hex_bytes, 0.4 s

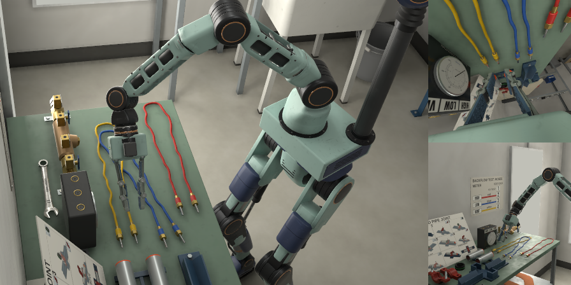R -41 1359 1075, 19 73 -66, 96 0 28, 28. Camera 2307, 9 71 70, 99 -13 0

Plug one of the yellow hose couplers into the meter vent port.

8397F7858800800800CC9
